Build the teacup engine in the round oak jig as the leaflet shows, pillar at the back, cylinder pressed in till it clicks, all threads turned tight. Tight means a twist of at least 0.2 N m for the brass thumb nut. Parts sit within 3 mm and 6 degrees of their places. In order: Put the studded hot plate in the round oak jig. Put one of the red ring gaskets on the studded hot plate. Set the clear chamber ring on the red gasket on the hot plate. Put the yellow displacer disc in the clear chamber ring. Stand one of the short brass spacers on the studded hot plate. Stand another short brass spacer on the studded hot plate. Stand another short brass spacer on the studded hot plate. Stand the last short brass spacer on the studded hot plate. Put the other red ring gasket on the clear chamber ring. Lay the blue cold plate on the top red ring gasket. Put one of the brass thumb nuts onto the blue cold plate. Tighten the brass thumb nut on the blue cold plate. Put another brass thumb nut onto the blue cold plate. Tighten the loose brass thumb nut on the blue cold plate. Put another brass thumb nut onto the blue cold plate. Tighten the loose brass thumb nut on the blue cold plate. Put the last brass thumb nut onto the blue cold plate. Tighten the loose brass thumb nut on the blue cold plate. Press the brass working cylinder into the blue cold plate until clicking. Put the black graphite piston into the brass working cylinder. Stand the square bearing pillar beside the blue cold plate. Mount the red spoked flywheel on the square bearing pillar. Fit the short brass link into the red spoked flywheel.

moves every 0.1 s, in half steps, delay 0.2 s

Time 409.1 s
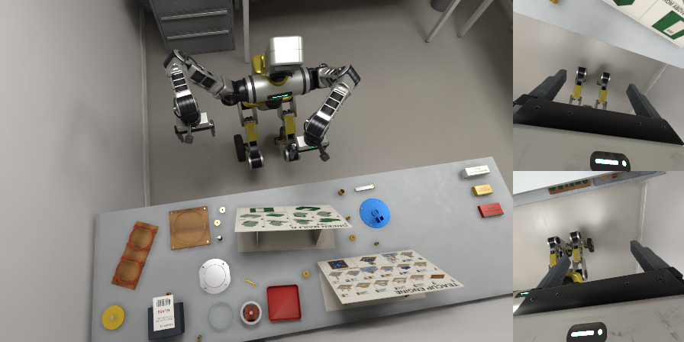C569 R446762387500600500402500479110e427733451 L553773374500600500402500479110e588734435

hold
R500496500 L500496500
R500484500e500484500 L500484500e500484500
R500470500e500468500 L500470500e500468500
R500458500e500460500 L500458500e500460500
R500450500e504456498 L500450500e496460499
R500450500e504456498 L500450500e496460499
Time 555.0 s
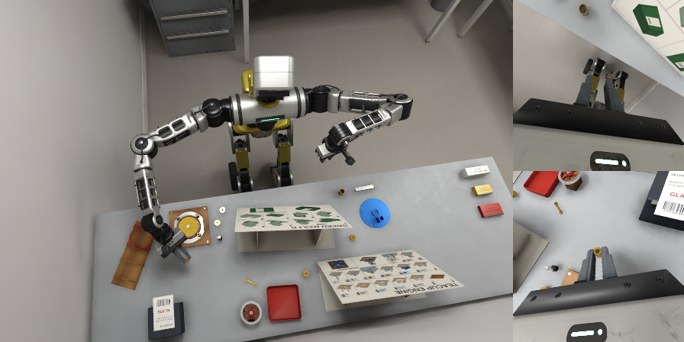C569 R438807279552571453433500426013e396761376 L573779371500600501408500460022e635737406

R527490540500464500500
R528490543502462501500
R526490542500462500500
R526490542500464500500
R526490542500464500500
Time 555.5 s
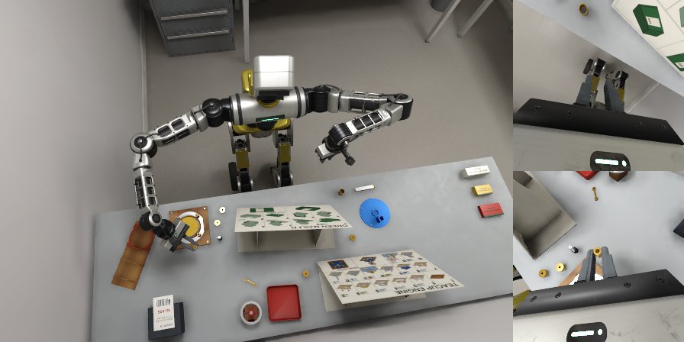C569 R445804291565571474463500407013e396760376 L573779371500600501408500460022e635736406

R526488539501466498500
R521492533501470498500
R515494526500476500500
R508496516
R502500504502496501500
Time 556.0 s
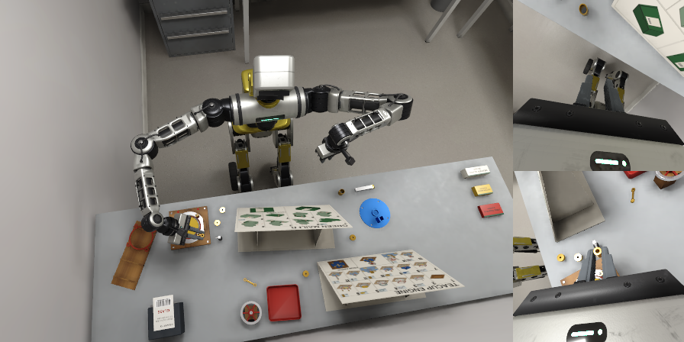C569 R451802300570571492489500401013e397761375 L573779371500600501408500460022e635736406

R498500499
hold
B500500499
B500500489
B500500473
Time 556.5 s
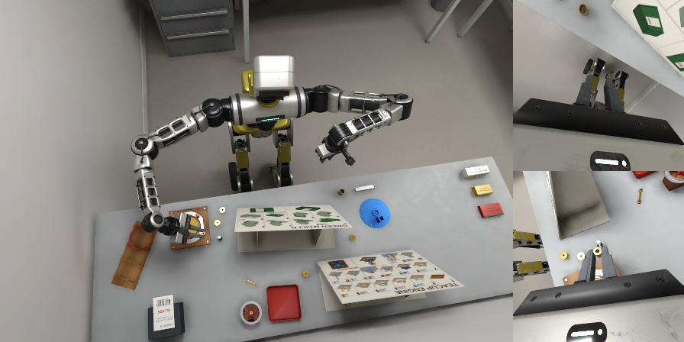C569 R451802300570571493490501401013e397761374 L573779371500600501408500460022e635736406

R497502500 L498500499 B500500456
R496500502 B500500444
R498500503498502499500 B500500440
B500500444
R500500500500500500500 B500500455
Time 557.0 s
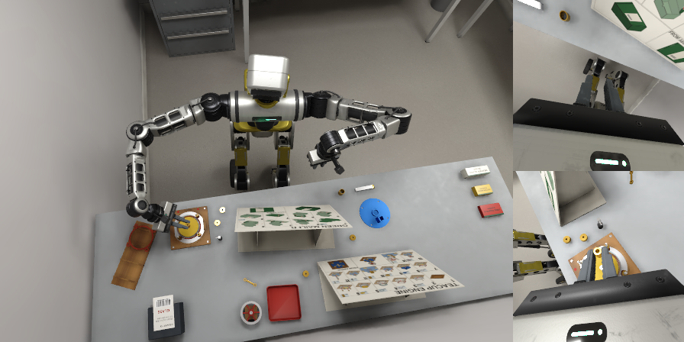C569 R426802315567571479470500404013e388761395 L560779361500600501402500478022e628736386

L500500500 B500500472
R502500497
L502500501
hold
R500500500
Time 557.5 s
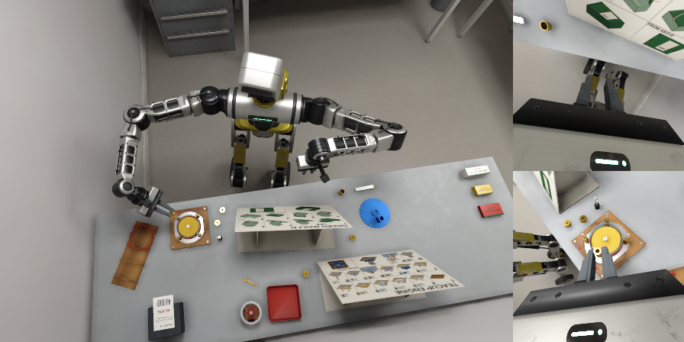C569 R418802321566571475464500407013e385761407 L555779358500600501401500485022e623736375

hold
hold
R500520500
R500538500
R498540499
R500532500
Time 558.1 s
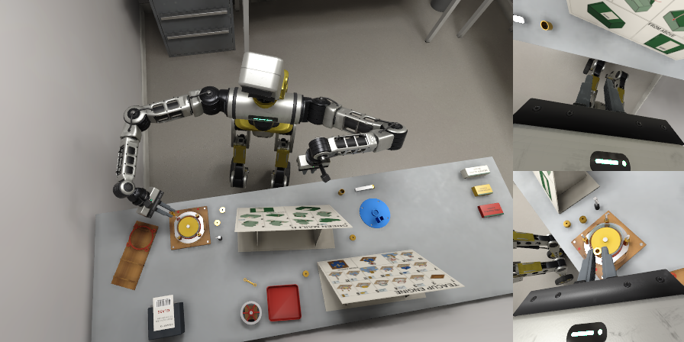C569 R418805321566571475464500407013e385762406 L555779358500600501401500485022e624736375

R500518500
hold
hold
hold
hold
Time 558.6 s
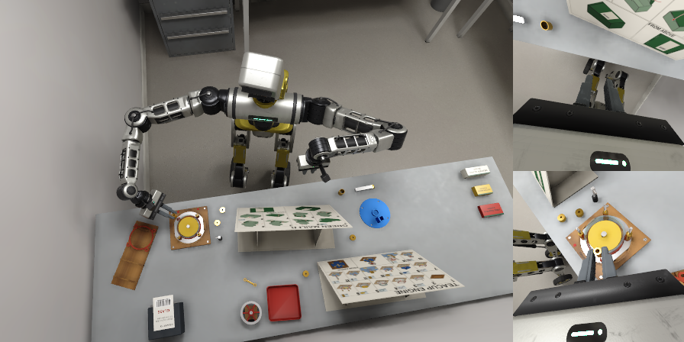C569 R418811321566571475464500407013e385763406 L555779358500600501401500485022e624736375

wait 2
R500502500
R500506500
R503508500501502498500
R503510500
R500512500500500500500
R500512500
R500510500
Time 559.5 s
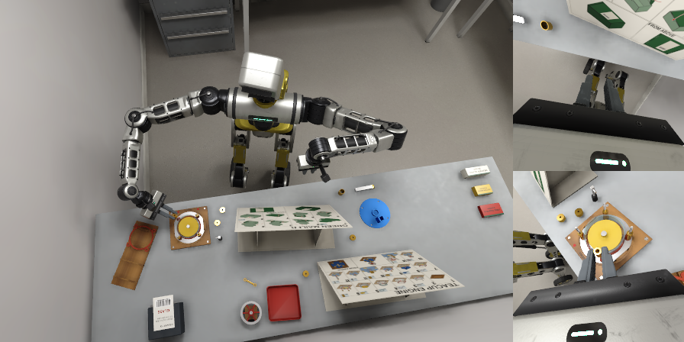C569 R418813321566571475463501407013e385764406 L555779358500600501401500485022e623736375

R500510500
R500510500
R500510500
R499510502
R499512502
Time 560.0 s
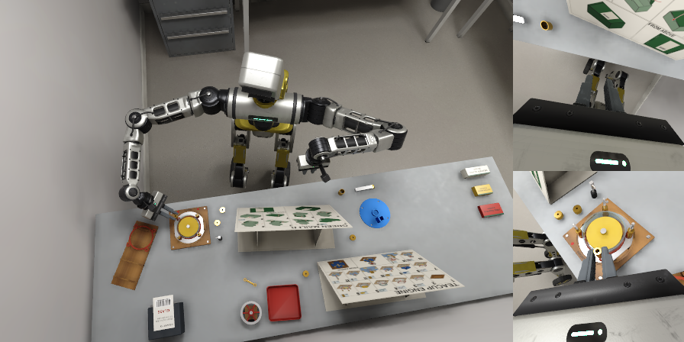C569 R418816321566571475464501407013e385765406 L555779358500600501401500485022e623736375

R498512499
R500510500
R500510500
R500512500
R500512500
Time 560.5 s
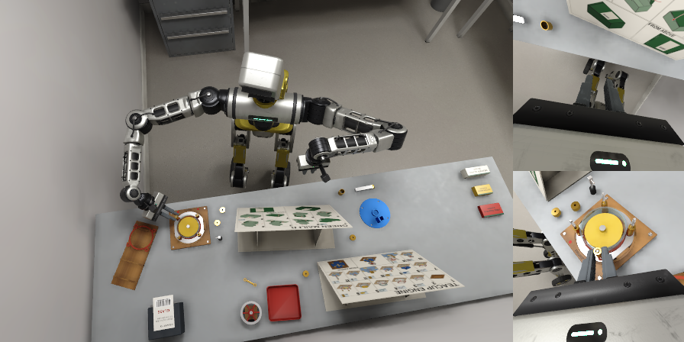C569 R418819321566571475464500407013e385766405 L555779358500600501401500485022e623736375

R500510500
R500510500
R500510500
R500510500
R500510500
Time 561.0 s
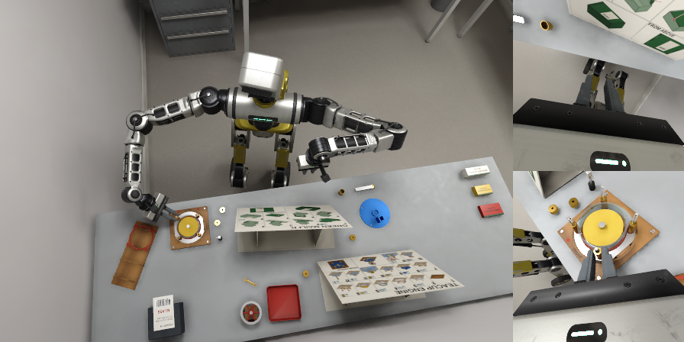C569 R418822321566571475464501407013e386767405 L555779358500600501401500485022e623736375

R500510500
R500510500
R500508500
hold
R500504500
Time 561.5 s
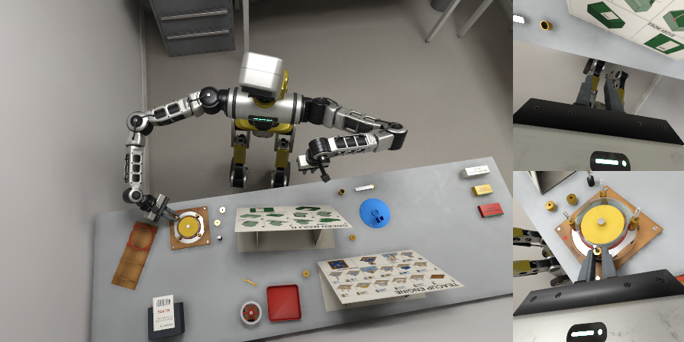C569 R418824321566571474463500407013e386768404 L555779358500600501401500485022e623736375

hold
hold
R500500500
hold
hold
hold
R500500500500500500510
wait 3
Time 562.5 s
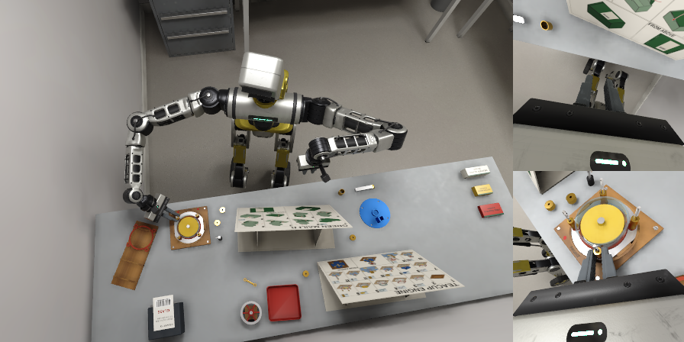C569 R418824321566571475463501407023e386768404 L555779358500600501401500485022e623736375

R500494500
R500476500
R500454500
R500434500
R500426500500500500540
R500430500500500500540
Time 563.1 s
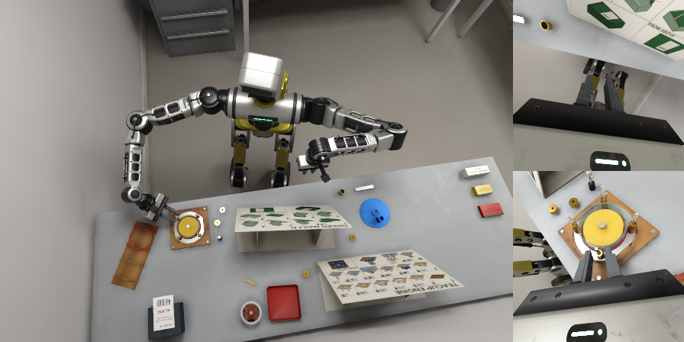C569 R418817321566571475463501407023e385765406 L555779358500600501401500485022e623736375

R503442500500500500540
R500456500500500500540
R500472500500500500540
R500488500500500500540
R500498500501500498533
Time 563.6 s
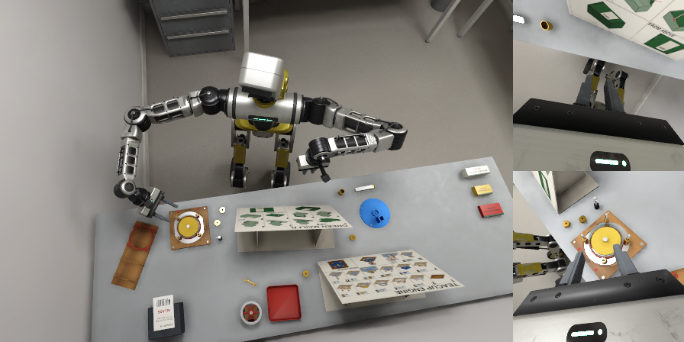C569 R418801321566571474463500407065e385762407 L555779358500600501401500485022e623736375

hold
hold
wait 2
B500500503
B500500515
B500500532
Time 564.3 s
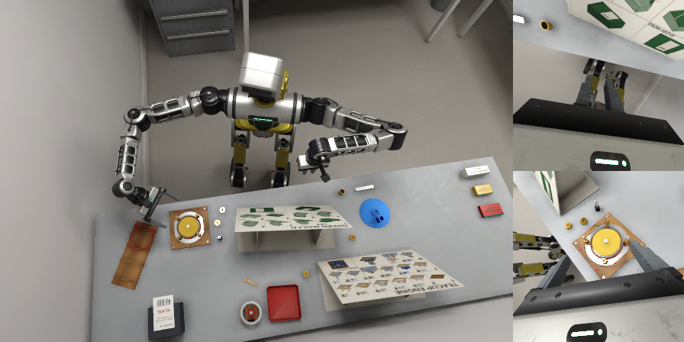C569 R419801320566571475464501407110e385762406 L555779358500600501401500484022e624736376

R504500498 B500500548
L502500501 B500500557
R501500498499498502500 L502500501 B500500559
B500500553
R500498500500500500500 B500500540
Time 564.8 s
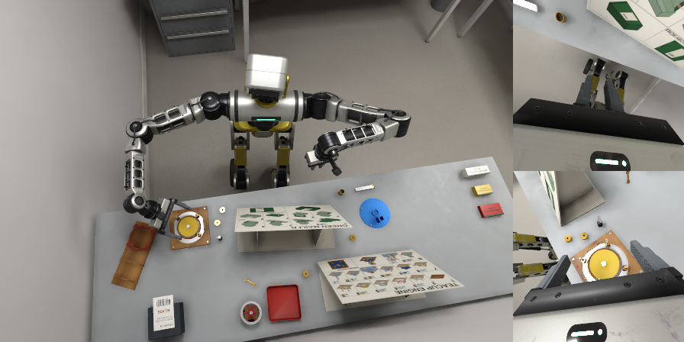C569 R441801305569571487481501402110e392762384 L568779367500600501406500467022e633737396

B500500522
R497500500
R496500502 L498500499
hold
hold
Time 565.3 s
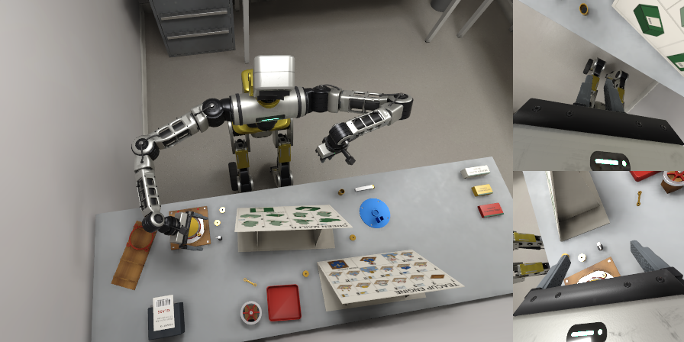C569 R451801300570571493489501401110e397762375 L573779371500600500408500460022e635737406

hold
R481504499505512504500
R460508497511524508500
R442512497514534511500
R431516496518542513500
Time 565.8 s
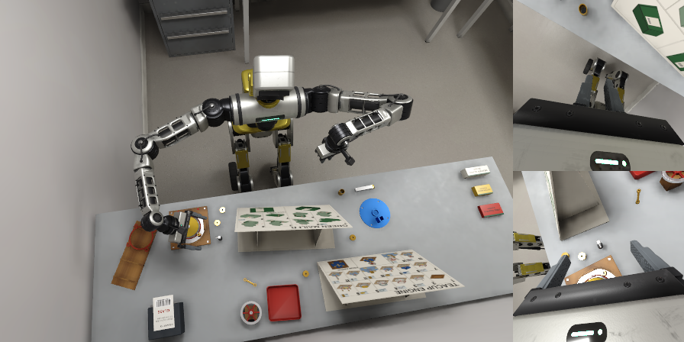C569 R446801300567573489480504402110e395762377 L573779371500600501408500460022e635737406

R418518496522550517500
R408520496527556517500
R404522496527560517500
R402522497526560519500
R401520499527558520500
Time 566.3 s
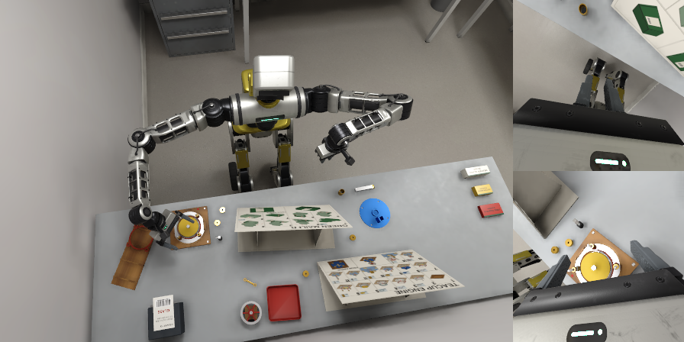C569 R423807299547586479435517426110e392761383 L573779371500600501408500460022e635737406

R400520501527558520500
R403522500526560519500e508490486
R404522501526560519500
R409518502524554518500
R419520505522550517500
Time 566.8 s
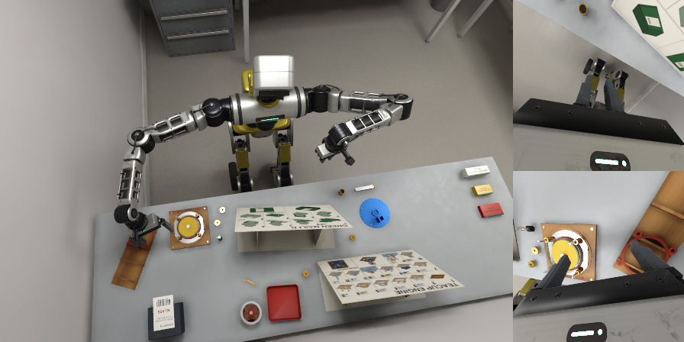C569 R396812299519597483404515478110e393759380 L573779371500600500408500460022e635736406

R435526504521544515500
R453534503518538513500
R472536501514530511500
R484534501510522507500
R494532501506514505500
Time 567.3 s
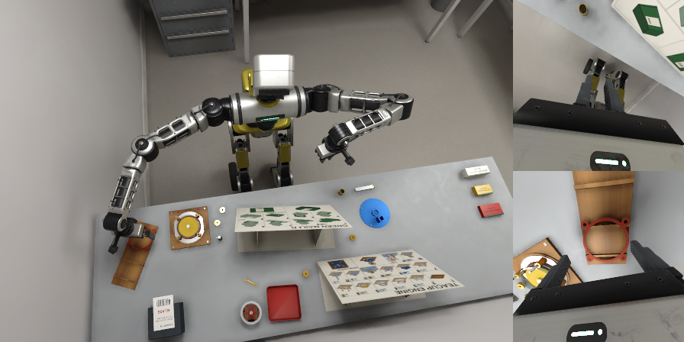C569 R381819300503600496401504516110e399761371 L573779371500600501408500460022e635736406

R499526502
R500516500
R500504500500500500500
hold
hold
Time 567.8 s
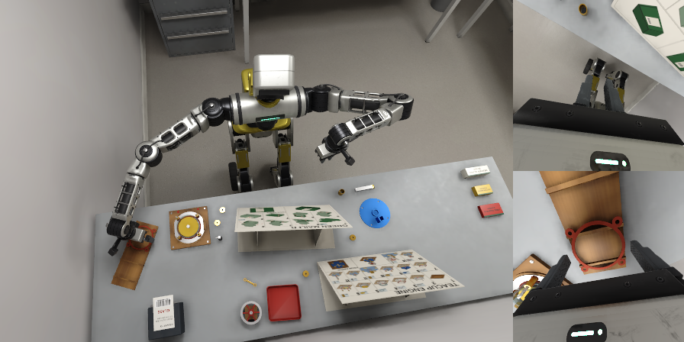C569 R379825300500600500403500525110e401763369 L573779371500600501408500460022e635736406

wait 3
R502514501e498514503 Le497508500
R502526501
R499526502
R500520500
hold
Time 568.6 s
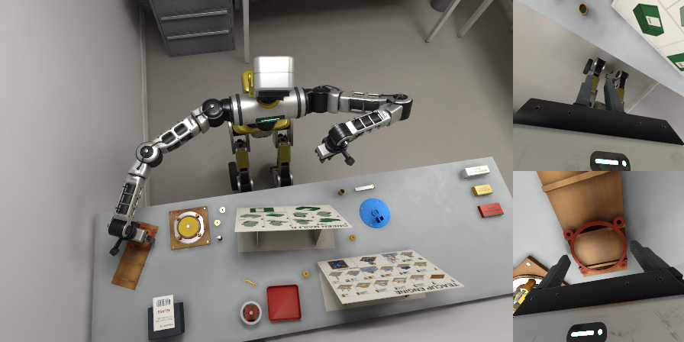C569 R380829301500600500403500525110e401765369 L573779371500600501408500460022e635737406

R500504500
hold
R500500500500502500490
hold
hold
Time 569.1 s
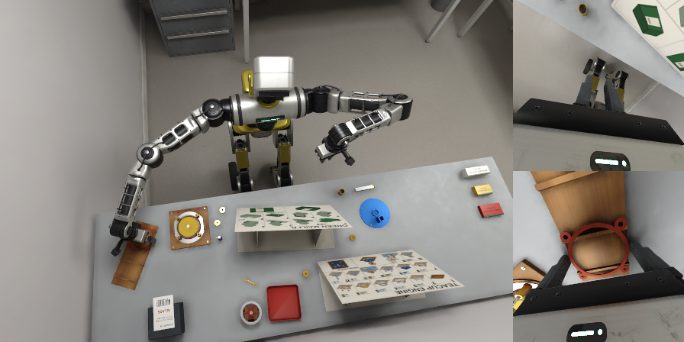C569 R380831301500600500403500525103e401766369 L573779371500600501408500460022e635737406

R500500500499498502495
hold
R500500500500500500500
hold
hold
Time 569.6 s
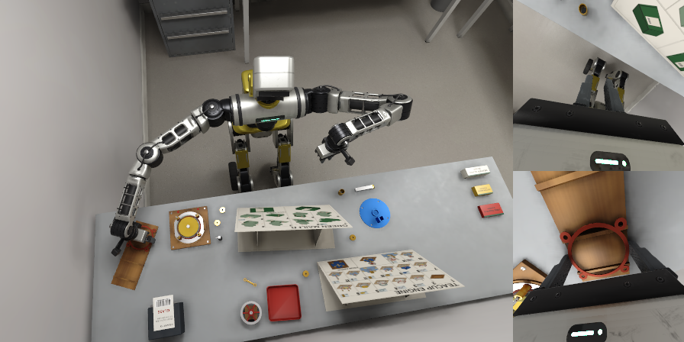C569 R380831301500600500403500525103e401766369 L573779371500600501408500460022e635737406

R503476500500498500500
R510450500500494500500
R532432501500488500500
R556426502500482500500
R580434507500480500500
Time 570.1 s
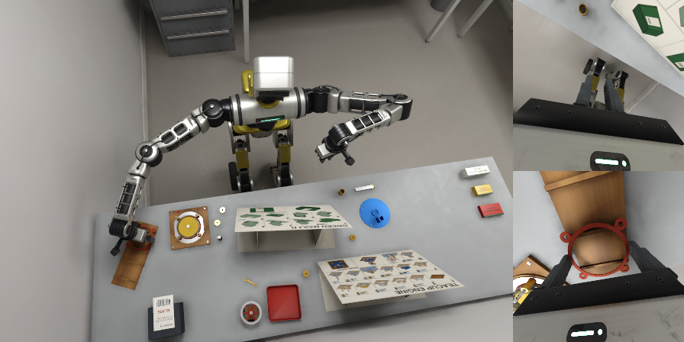C569 R383822301500600499402500520103e399763371 L573779371500600501408500460022e635737406

R599450514501480498500
R608468523501480498500e491486516
R612482531501478498500
R609488534501480498500
R603492532503480500500
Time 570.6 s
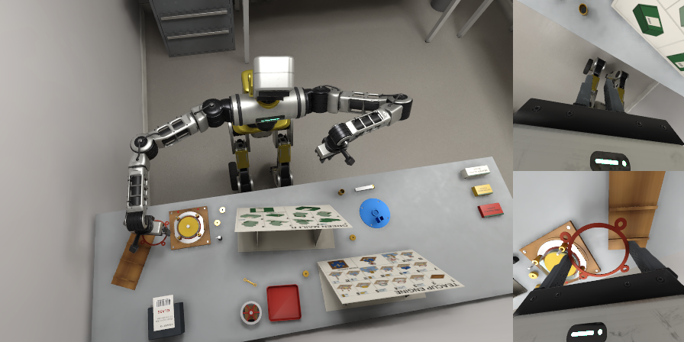C569 R406810304499600499400499503103e396759376 L573779371500600501408500460022e635737406

R587508527501482498500
R567526520501486498500
R539534511501490498500
R516534505501494498500
R504522501
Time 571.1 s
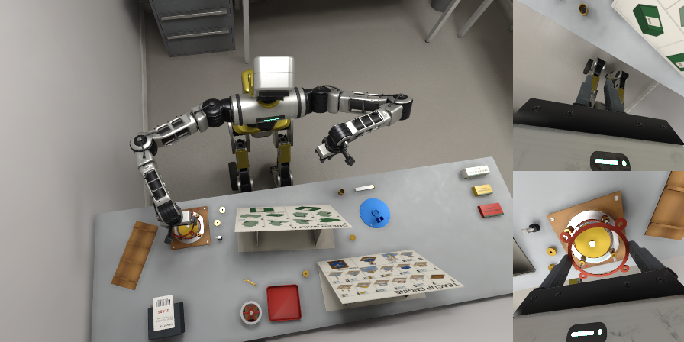C569 R429812311499600500401499487103e396760375 L573779371500600501408500460022e635737406

hold
hold
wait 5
R497502500
hold
R498504499
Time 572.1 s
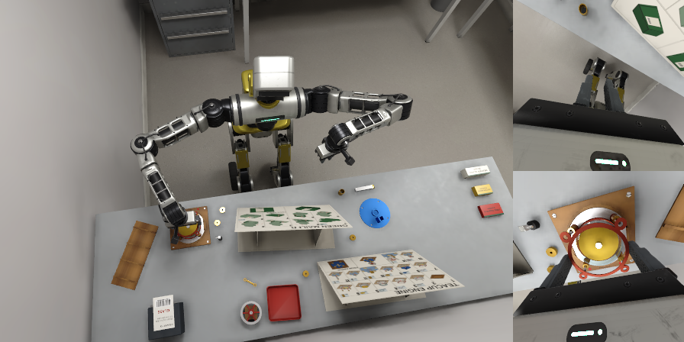C569 R430815312500600500401500485102e396761375 L573779371500600501408500460022e635737406

R500506500
R500510500
R500512500
R500512500
R500512500
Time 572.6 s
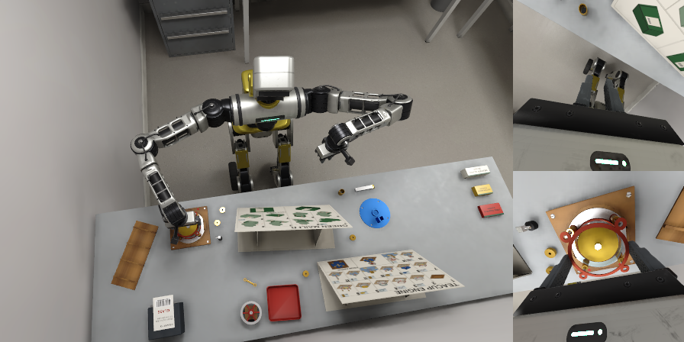C569 R430817312500600500401500485102e396761375 L573779371500600501408500460022e635737406

R500512500
R500510500
R500510500
R500510500
R500512500
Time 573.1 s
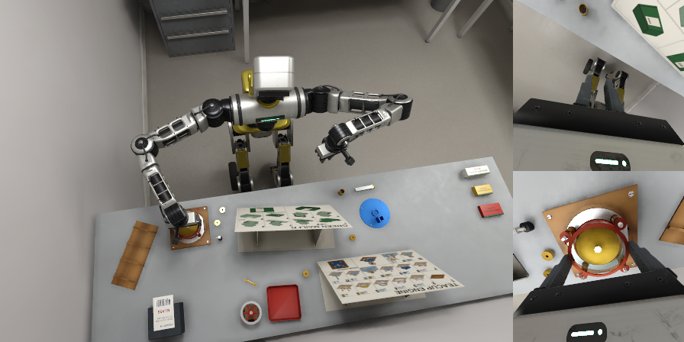C569 R430820312500600500401500485102e396762375 L573779371500600501408500460022e635737406

R500512500
R500512500
R500508500
hold
hold
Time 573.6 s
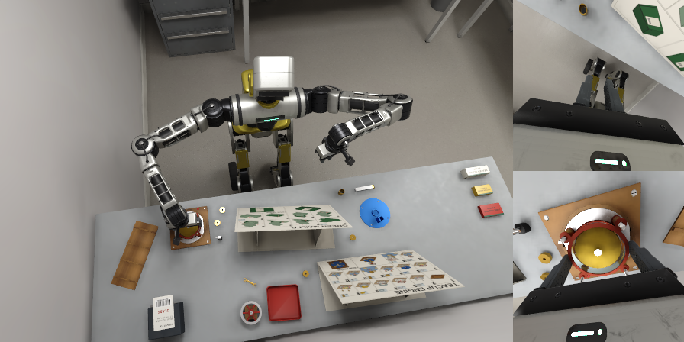C569 R430823312500600500401500485102e396763375 L573779371500600501408500460022e635737406

R500502500500500500510
hold
hold
hold
R500496500 L504502498500502500516
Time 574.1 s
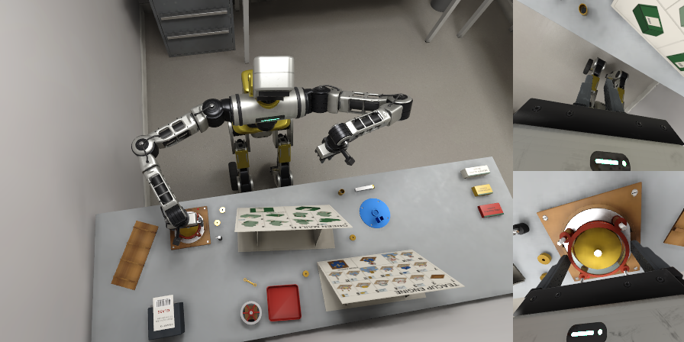C569 R430823312500600500401500485110e396763375 L573779371500600501408500460022e635737406

R500474500 L518508486500512500500
R502448501e502482501 L537516473500524500500
R511424508e499478502 L549522464500530500500
R523414522e498476506 L554526461500534500500
R545424546 L557526457500536500500
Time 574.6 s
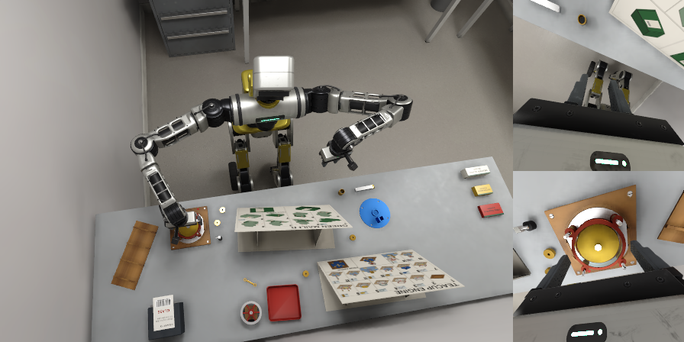C569 R431813312500600500401500485110e396760376 L580782366500600501403500474038e637741408

R566440566 L557524457498536499500
R574450575 L557524457498536499500
R577452577 L555524459500536500500
R579454578 L557526460500536500500
R579454578 L558526458498536499500
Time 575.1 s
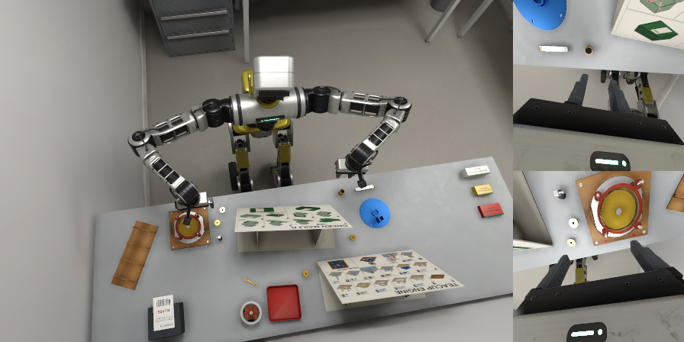C569 R448796330500600499401500485110e395756377 L596789354500600501400500508038e639748410

R576454576 L557524457498536499500
R574456572e527464470 L555524456498536499500
R565460563 L555526456498536499500
R554468555 L555524459498536499500
R542476541 L555524459498538499500e495498486
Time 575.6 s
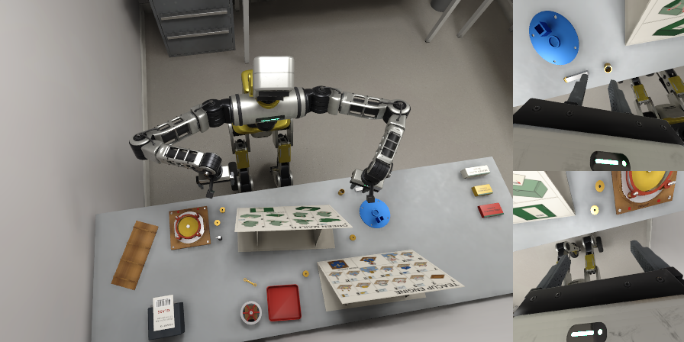C569 R467784349499600499401499485110e401748370 L611797343500600501409500541038e639751408

R530484527 L557526457500538500500
R516492515 L555524456500536500500
L554526458498536499500
L557524457497536500500
R500500500 L557524457497536500500
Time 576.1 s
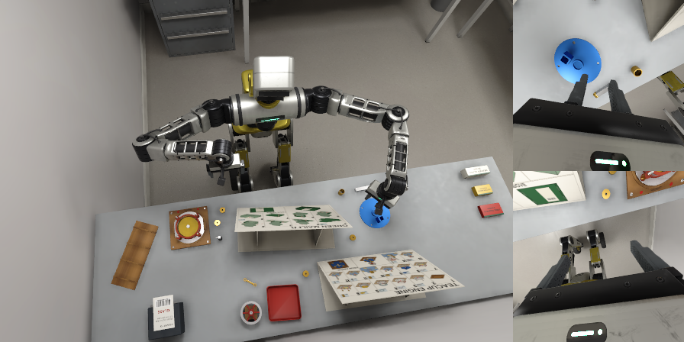C569 R474780356500600500401500485110e405744367 L628804330500600500431500572038e637752402

L553530459498536499500
L547536463498536499500
L535542473498532499500
L519546484498526499500
L506542492500518500500
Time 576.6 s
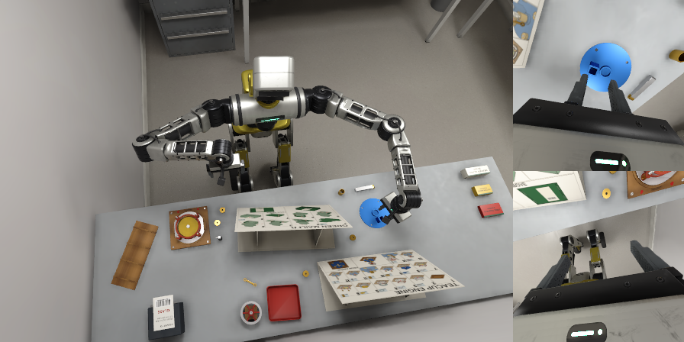C569 R474780356500600500401500485110e405744367 L640813321500600500455500589038e633756393

L501532498500508500500
L500518500
hold
hold
hold
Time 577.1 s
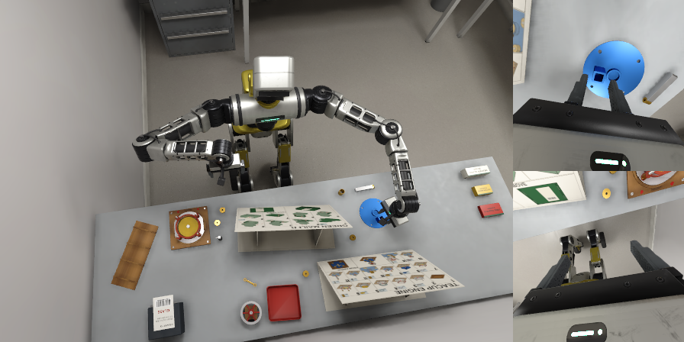C569 R474780356500600500401500485110e405744367 L641820320500600500463500593038e633759392

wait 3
L500518500
L498536499501502498500
L498542499
L500534500500500500500e500506497
L500518500
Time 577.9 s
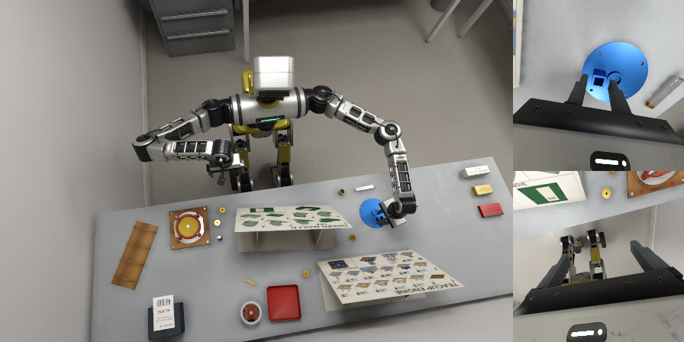C569 R474780356500600500401500485110e405744367 L641826320500600500463500593038e632762391

hold
L500502500
L500500500500500500462
hold
hold
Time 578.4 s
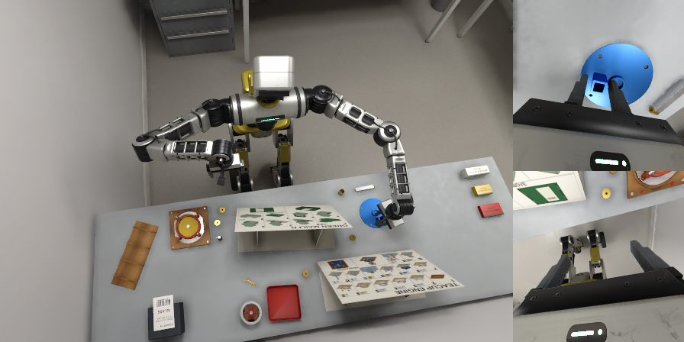C569 R474780356500600500401500485110e405744367 L641829320500600500463500593023e632762391

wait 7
L499472502500496500500
L494442501500492500500
L484414501500482500500
L472398501500472500500
L458390503500468500500e498452503
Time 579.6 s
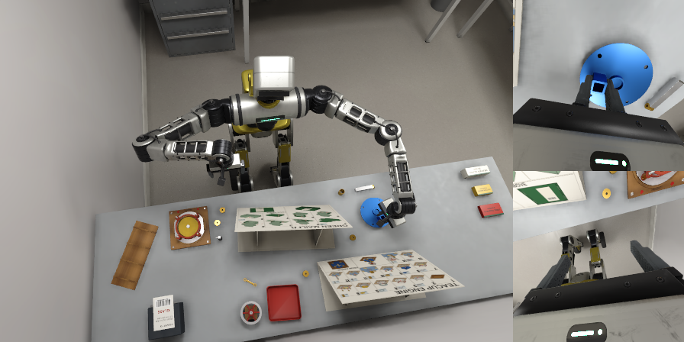C569 R474780356500600500401500485110e405744367 L639818320500600500456500590024e633758392

L446388505502468501500
L444390506502466501500
L446394505500468500500
L452408504500472500500
L460424503502476501500
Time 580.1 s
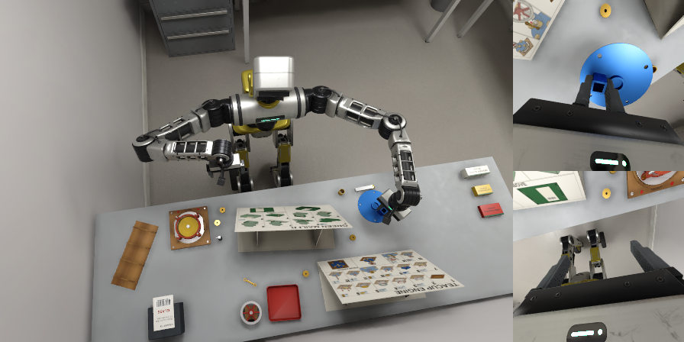C569 R474780356500600500401500485110e405744367 L626788322501600500431501572024e631746392

L469442502502482501500e484470491
L479460502500488500500e489478494
L489478502500494500500e494488498
hold
hold
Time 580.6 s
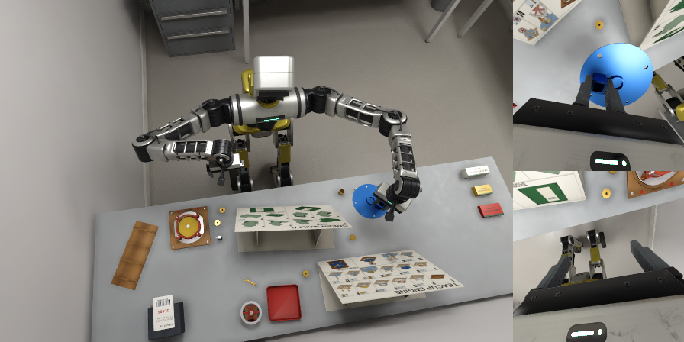C569 R474780356500600500401500485110e405744367 L619774322501600500421500561024e628740391

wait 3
L500500500
hold
L500500500
hold
hold
R500498500
R500492500e500490500 L500490500e498490499
R500478500e500476500 L500476500e498476499
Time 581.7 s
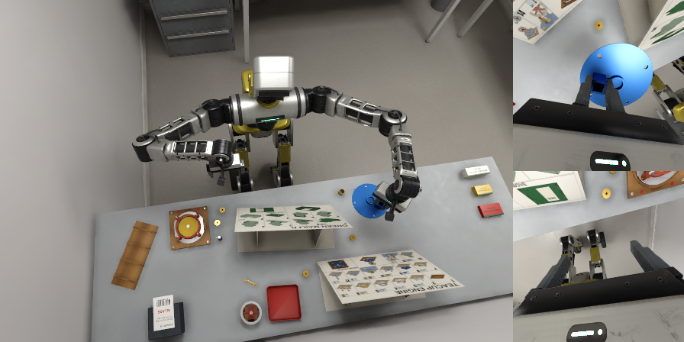C569 R474780356500600500401500485110e405744367 L619774322500600500421500561024e628740391

R500464500e500464500 L500462500e498462499
R500452500e501456498 L500452500e498456499
R500446500e503454500 L500446500e497452498
R500454500e500456500 L499452502e498456499
R499458502e500458500 L499456502e498458499
